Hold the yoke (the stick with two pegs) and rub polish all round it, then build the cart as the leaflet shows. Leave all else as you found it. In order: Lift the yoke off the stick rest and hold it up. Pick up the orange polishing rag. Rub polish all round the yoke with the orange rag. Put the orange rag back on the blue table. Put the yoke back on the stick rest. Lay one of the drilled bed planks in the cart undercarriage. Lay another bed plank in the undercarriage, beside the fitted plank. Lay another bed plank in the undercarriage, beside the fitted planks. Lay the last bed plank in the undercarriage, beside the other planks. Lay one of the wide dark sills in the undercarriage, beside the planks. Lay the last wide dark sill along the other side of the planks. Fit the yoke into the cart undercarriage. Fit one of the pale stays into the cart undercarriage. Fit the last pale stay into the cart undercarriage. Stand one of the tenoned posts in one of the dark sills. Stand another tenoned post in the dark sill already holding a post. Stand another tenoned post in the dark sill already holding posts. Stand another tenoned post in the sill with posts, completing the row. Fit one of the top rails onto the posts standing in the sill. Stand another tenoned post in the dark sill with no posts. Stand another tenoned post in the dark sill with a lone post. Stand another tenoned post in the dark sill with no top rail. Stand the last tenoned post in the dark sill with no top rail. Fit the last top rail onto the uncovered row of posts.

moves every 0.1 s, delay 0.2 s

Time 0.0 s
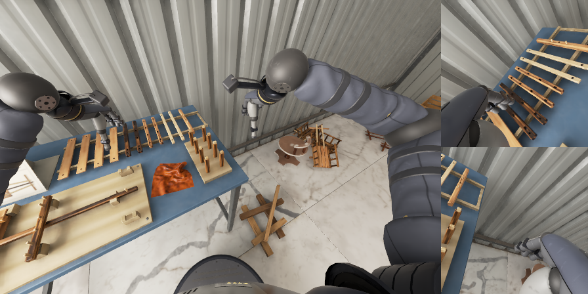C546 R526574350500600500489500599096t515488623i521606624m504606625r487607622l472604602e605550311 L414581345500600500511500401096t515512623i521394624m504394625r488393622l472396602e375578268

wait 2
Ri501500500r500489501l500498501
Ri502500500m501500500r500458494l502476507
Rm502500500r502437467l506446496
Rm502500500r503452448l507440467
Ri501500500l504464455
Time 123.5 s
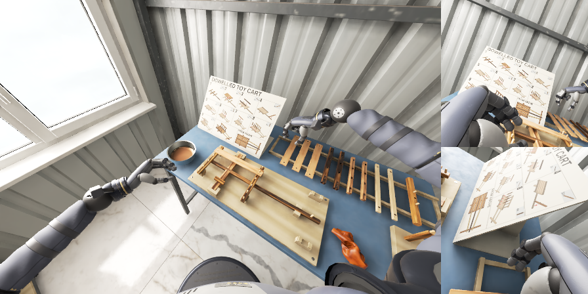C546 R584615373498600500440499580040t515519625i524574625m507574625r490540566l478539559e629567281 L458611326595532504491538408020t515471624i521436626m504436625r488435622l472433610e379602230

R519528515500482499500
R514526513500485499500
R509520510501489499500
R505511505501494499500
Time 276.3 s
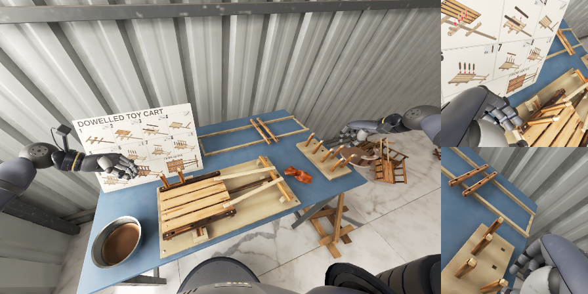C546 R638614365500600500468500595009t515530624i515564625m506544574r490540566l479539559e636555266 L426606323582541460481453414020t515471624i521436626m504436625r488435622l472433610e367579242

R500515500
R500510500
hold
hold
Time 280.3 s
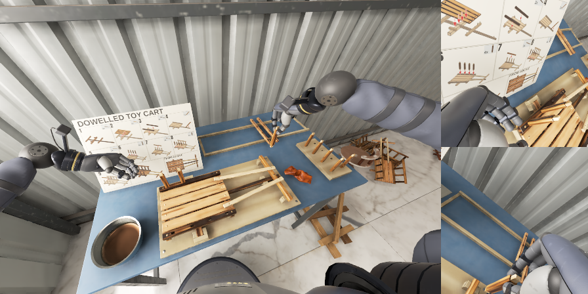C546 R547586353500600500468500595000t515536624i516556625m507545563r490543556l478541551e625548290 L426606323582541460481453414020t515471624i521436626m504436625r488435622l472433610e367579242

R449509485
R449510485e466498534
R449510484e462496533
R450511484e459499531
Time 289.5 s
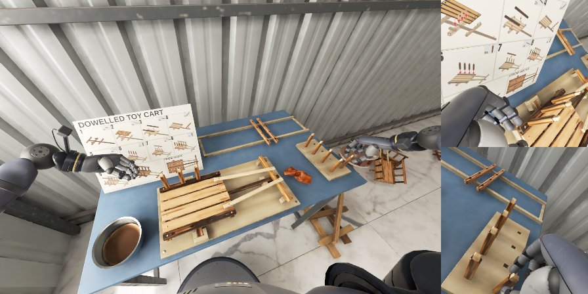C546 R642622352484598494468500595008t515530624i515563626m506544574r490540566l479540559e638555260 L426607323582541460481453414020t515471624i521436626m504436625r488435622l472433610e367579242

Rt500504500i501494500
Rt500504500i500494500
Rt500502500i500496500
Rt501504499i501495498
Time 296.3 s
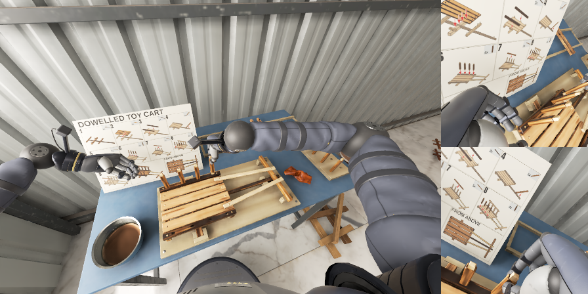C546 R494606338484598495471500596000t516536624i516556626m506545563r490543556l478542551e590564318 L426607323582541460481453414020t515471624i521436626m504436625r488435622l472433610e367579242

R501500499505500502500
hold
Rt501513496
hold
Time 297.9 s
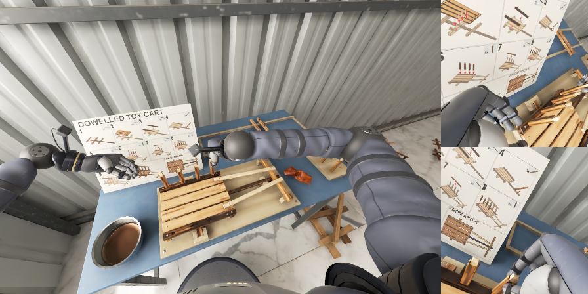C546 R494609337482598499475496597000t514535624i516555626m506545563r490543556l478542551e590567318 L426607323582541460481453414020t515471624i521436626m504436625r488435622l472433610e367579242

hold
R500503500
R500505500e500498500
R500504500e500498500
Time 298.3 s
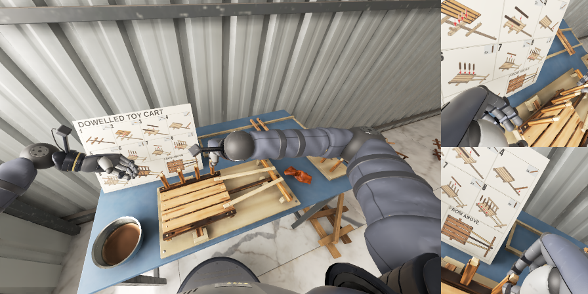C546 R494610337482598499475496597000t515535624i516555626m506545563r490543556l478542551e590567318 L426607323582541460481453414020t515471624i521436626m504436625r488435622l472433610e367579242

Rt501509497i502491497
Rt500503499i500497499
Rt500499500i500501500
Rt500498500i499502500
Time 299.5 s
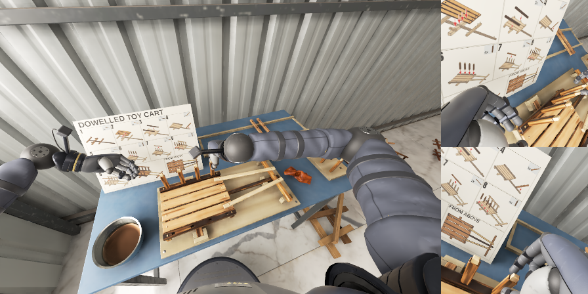C546 R494611337482598499475496597010t515529624i515565626m506543569r490540563l478539556e590567318 L426607323582541460481453414020t515471624i521436626m504436625r488435622l472433610e367579242

R500481499m500500502r500500502l500500502
R500471499m500500502
R500465500m500500502r500500501l501500502
R500467500m500500502r500500501
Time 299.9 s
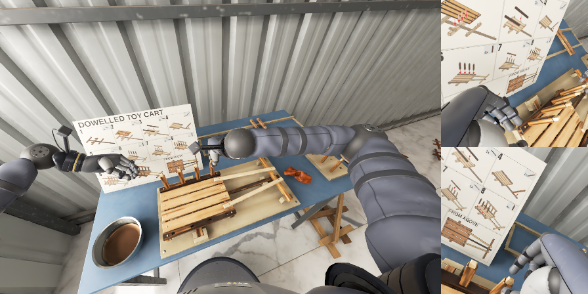C546 R494603337482598499475496597010t515529624i515565626m506543571r490540565l478539558e590564318 L426607323582541460481453414020t515471624i521436626m504436625r488435622l472433610e367579242

R500474500m500500502
R500485500m500500502l500500501
hold
Rm500501501
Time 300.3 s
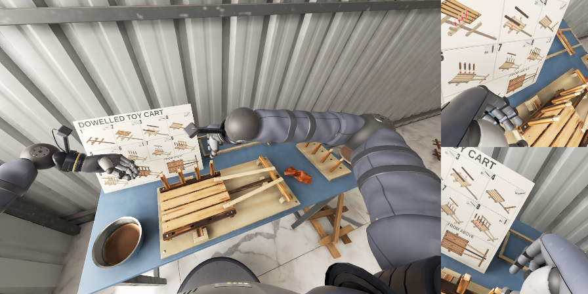C546 R494592337482598499475496597010t515529624i515565626m507543573r490540566l479539559e590558319 L426607323582541460481453414020t515471624i521436626m504436625r488435622l472433610e367579242

hold
R499500500
B500500509
R500500500 B501500526
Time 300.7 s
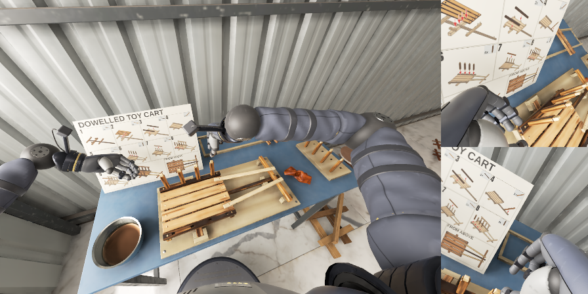C546 R494592337482598499475496597010t515529624i515565626m507544574r490540566l479539560e589558319 L426607323582541460481453414020t515471624i521436626m504436625r488435622l472433610e367579242

R499500500 L498500499 B501500544
B501500556
R497500499 B501500563
B501500564
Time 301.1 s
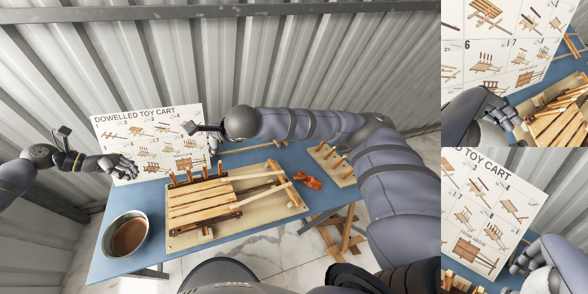C546 R494592337482598499475496597010t515529624i515565626m507544574r490540566l479539560e589558319 L425607322582541460481453414020t515471624i521436626m504436625r488435622l472433610e367579241

L500500499 B501500559
B501500547
L501499500 B501500532
R502500500 L502499501 B501500514
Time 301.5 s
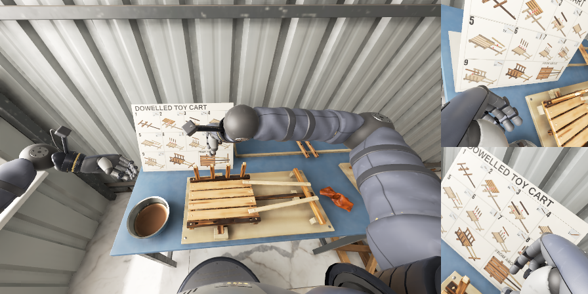C546 R493592337482598499475496597010t515529624i515565626m507544574r490540566l479539560e589558320 L425607322582541460481454414020t515471624i521436626m504436625r488435622l472433610e368579241

R503500500e503496499
L502500501
hold
hold
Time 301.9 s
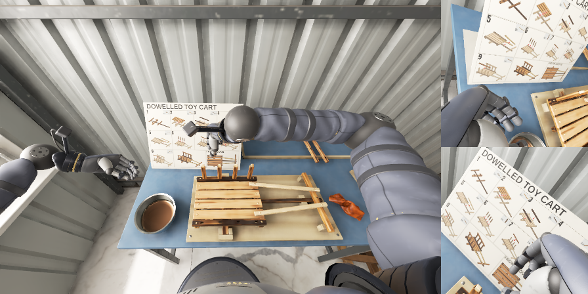C546 R494593337482598499475496597010t515529624i515565626m507544574r490540566l479539560e589558319 L425608322582541460481453414020t515471624i521436626m504436625r488435622l472433610e367579241

hold
hold
hold
Rt500499500i500501500
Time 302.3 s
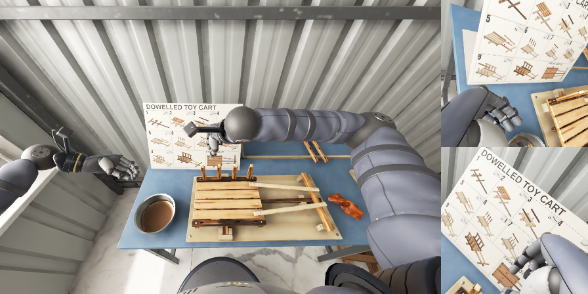C546 R494593337482598499475496597010t515529624i515565626m507544574r490540566l479539560e590558319 L425608323582541460481453414020t515471624i521436626m504436625r488435622l472433610e368579242

Rt500492502i500511502m499501507
Rt500477502i502524501m498511531
Rt500468500i505529500m498535546
Rt500469497i508527497m498555539
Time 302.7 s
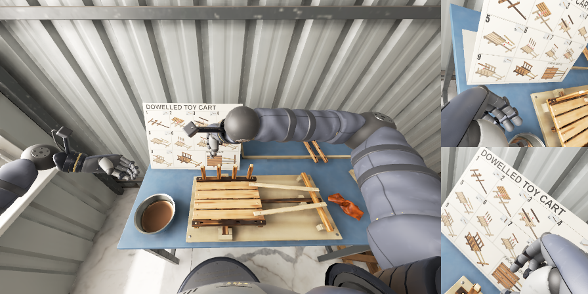C546 R494593337482598499475496597037t515514627i516583628m505548597r490540566l479539560e590558319 L425608323582541460481453414020t515471624i521436626m504436625r488435622l472433610e368579242

Rt500480497i506517497m502545517
Ri504509498m502528503
Rm502512499
hold
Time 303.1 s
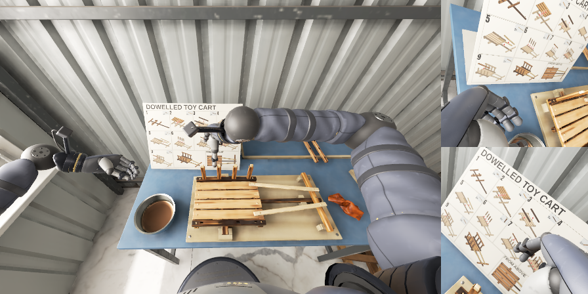C546 R494593337482598499475496597096t515489623i523605625m506603626r490540566l479539560e589558319 L425608323582541460481453414020t515471624i521436626m504436625r488435622l472433610e367579242

hold
hold
hold
hold
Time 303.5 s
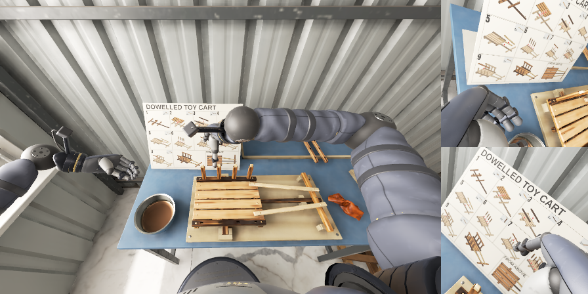C546 R494593337482598499475496597096t515488623i524604625m506606625r490540566l479539560e589558319 L425608323582541460481453414020t515471624i521436626m504436625r488435622l472433610e367579242

R516505507500505500500t500509501i500496500m500495500 L512500500505503498500
R532509516499511499500t500517501i500488500m500487500 L524500500510507496500
R542512520498515499500t500515501i500490500m500487500 L529499499512509496500
R545513521498517499500t500513500i500493498m500487500 L529498499513509495500
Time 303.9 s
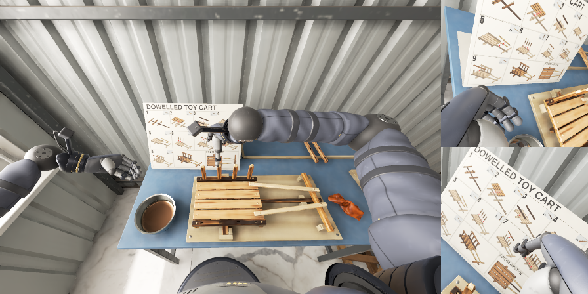C546 R501595340482598500483497598086t515497624i524597627m506600625r490540566l479539560e595559317 L431608322581541458475460412020t515471624i521436626m504436625r488435622l472433610e369582242

R544513521499518498500t500514500i500491499m500488500e525502485 L527499500514509494500
R542512521499518498500t500514500i500488500m500488500e521500486 L526500499514510494500
R541512520498518498500t500512500i500487500m500488500e518502487 L526500499514510495500
R542513519498519498500t500509500i500488500m500488500e516502488 L526500500513509495500
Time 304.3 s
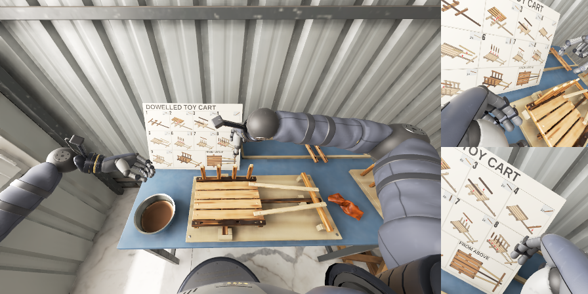C546 R520600349484599502509499600053t515515624i524584625m506583625r490540566l479539560e605560310 L442608322578544456459482410020t515471624i521436626m504436625r488435622l472433610e372590245

R541512519499519498500t500508500i500488500m500488500 L524499500511507496500
R540511519499518499500t501500500i500499500m500499500 L519499500508505497500
R539511518498518499500t501506498i500497499m500498499r500500498l500500498 L511500500
R538511518498518498500t500499500i500499500m500499500r499500500l501500500
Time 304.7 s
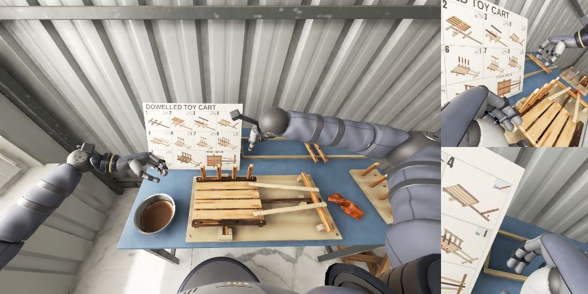C546 R540606359487599504540502592033t515524624i524572625m506572625r490540566l479539560e611562305 L453608322576546454448500414020t515471624i521436626m504436625r488435622l472433610e377596249

R538511518499518498500t500503500i500496500m500496500r500500499 L500500499500500500500
R538511518499518498500t500506499i500496500m500495499r500500498l500501498e504500496
R539511517499519498500t500501500i500498500m500498500r500500501l500500501e503499497
R539511517498519498500t500501500r500500501l500500501e502501498
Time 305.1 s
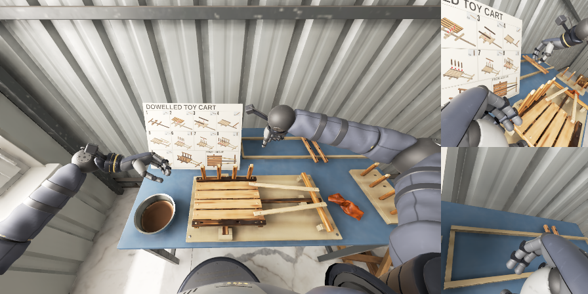C546 R557611367491599504563503577023t516529623i524567625m506567624r490540564l479540558e614563302 L453608322576547454448500414020t515471624i521436626m504436625r488435622l472433610e377597249

R539512517498518498500t500504500i500498500m500498500r500500499l500500499e501501499
R539512517499518498500t500500501i500499500m500499500r500500501l500500501
R539512518499518498500t500497501m500500501r500500501l500500501
R540512517499518499500
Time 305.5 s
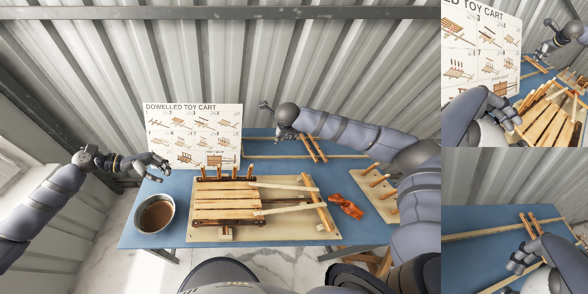C546 R573616373494600504580503559020t516531624i524566625m506566625r490540565l479539558e615563301 L453608322576546454448500414020t515471624i521436626m504436625r488435622l472433610e377597249

R541513517499518499500i500501500m500501500
R542513517498518498500
R543513517498518498500
R544514516499518498500e489502510
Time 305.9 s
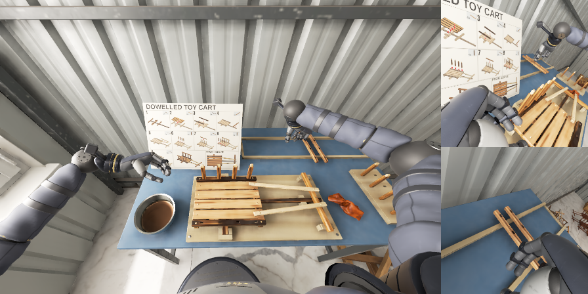C546 R593622382497600502595503532025t515527625i524567625m506567625r490540566l478539560e613565303 L453608322576547454448500414020t515471624i521436626m504436625r488435622l472433610e377597249

R545514515499518498500
R544513514499517498500
R538513509499513498500
R528510506500509499500
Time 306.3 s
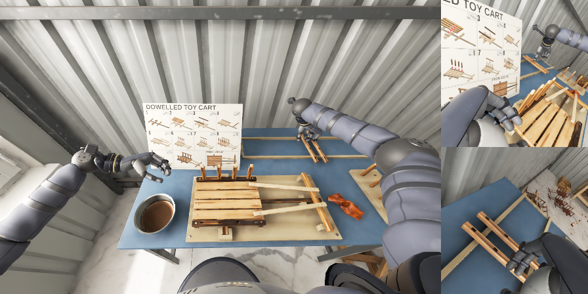C546 R610628387499600500600501509025t515527625i524567625m506567625r490540566l478539560e607567307 L453608322576547454448500414020t515471624i521436626m504436625r488435622l472433610e377597249

R515504503 L500499500
R505500501501501499500
hold
R499500500
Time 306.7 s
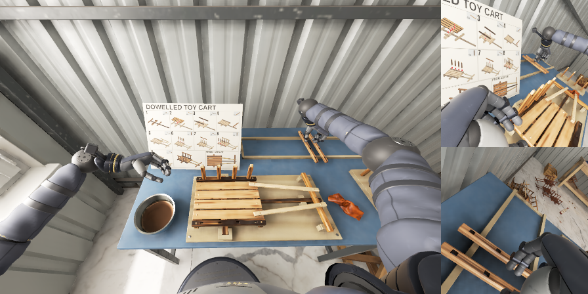C546 R618630389500600500600500500025t515527625i524567625m506567625r490540566l478539560e604569309 L453608322576546454448500414020t515471624i521436626m504436625r488435622l472433610e377597249

hold
hold
R500511500
R501521499
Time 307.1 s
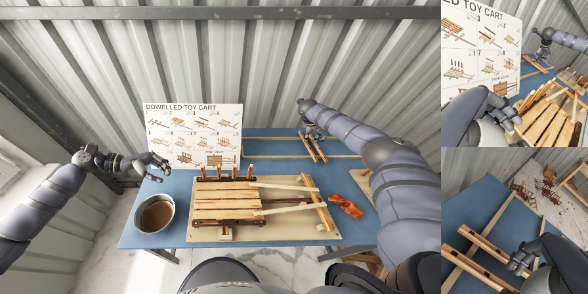C546 R618631389500600500600500500025t515527625i524567625m506567625r490540566l478539560e604569309 L453608322576546454448500414020t515471624i521436626m504436625r488435622l472433610e377597249

R501522499
R500516500
R499509500
hold
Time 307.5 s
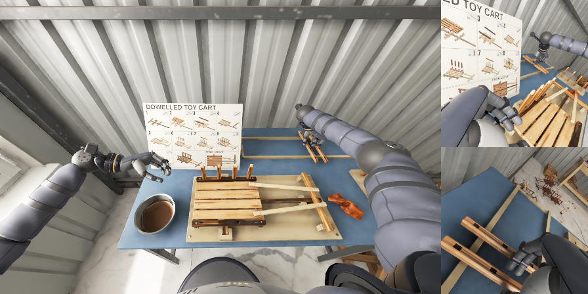C546 R618639389500600500600500501025t515527625i524567625m506567625r490540566l478539560e602573310 L453608322576546454448500414020t515471624i521436626m504436625r488435622l472433610e377597249

hold
Rt500505499i500497500m500497500
Rt500506499i500496500m500496500
Rt500505500i500496500m500496500
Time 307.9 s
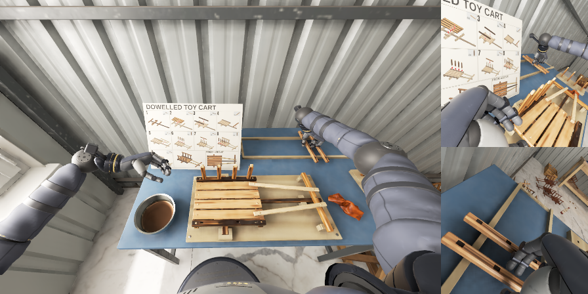C546 R618640389500600500600500501021t515529624i524565625m506565625r490540566l478539560e602573310 L453608322576546454448500414020t515471624i521436626m504436625r488435622l472433610e377597249

Rt500503500i500496500m500496500
Rt500503500i500496500m500496500
Rt500504500i500496500m500495500
Rt500499500i500499500m499500500
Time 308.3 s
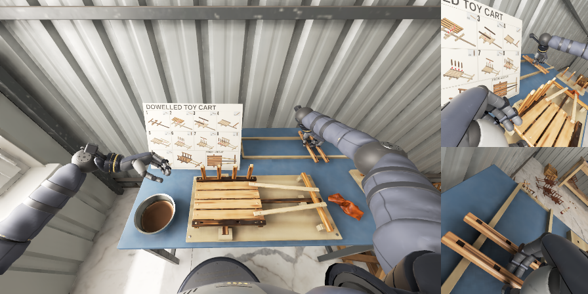C546 R618640389500600500600500501013t515533624i524561625m506561625r490540566l478539560e602573310 L453608322576546454448500414020t515471624i521436626m504436625r488435622l472433610e377597249

Rt500504498i500499499m500499499r500500499l500500499
Rt500509497i499497499m500497498r500500497l501500497
Rt501512496i499495498m500495497
R500499500m500495498r500500497l501501497
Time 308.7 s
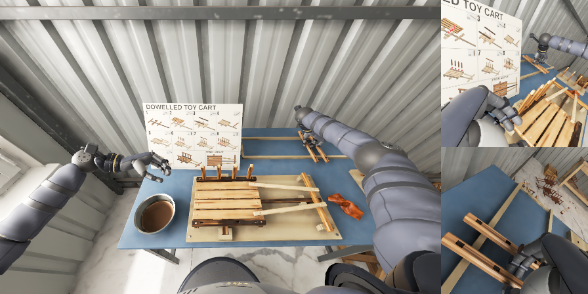C546 R618640389500600500600500501011t515534624i524561625m506560625r490540564l479539558e602573310 L453608322576546454448500414020t515471624i521436626m504436625r488435622l472433610e377597249

R499489499t501510497r500500497
R495479497500498500500r500500497l500500498
R482474491500493500500r500500497l500500498e519485490
R468474483500488500500r500500497l500500498
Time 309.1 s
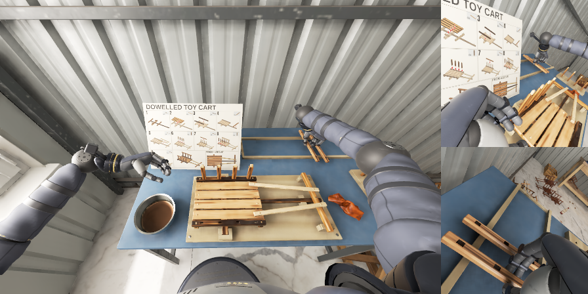C546 R617635388500600500600500502011t515534624i524560625m507560625r490540561l479540555e604571309 L453608322576546454448500414020t515471624i521436626m504436625r488435622l472433610e377597249

R460476478500485500500
R457478477499483501500r500501498l500501498
R455481478499482501500
R455482478499481500500
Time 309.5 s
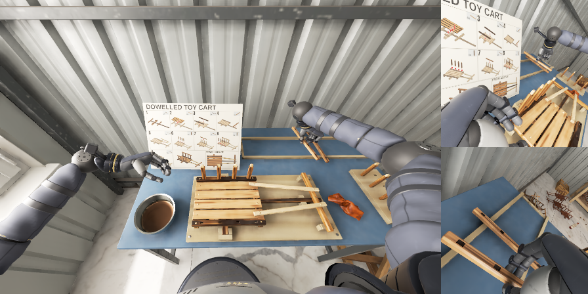C546 R601625380500600500597500523011t515534624i524560625m507560625r490540558l479540553e613566302 L453607322576546454448500414020t515471624i521436626m504436625r488435622l472433610e377597249

R456483477499481500500r499501499l500501499e507493494
R457484478500481501500e505490497
R457485478500481501500e502494499
R457485478499481500500m499495498r500501499e500496501
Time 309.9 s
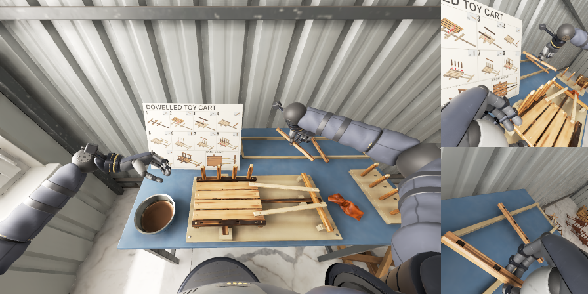C546 R582617370500600501587499549011t515534624i524560625m507560625r490542557l478542551e617563300 L453608322576546454448500414020t515471624i521436626m504436625r488435622l472433610e377597249

R458486479499481500500 L500500500
R458487479499481501500
R458487478500482501500
R458487478500482500500
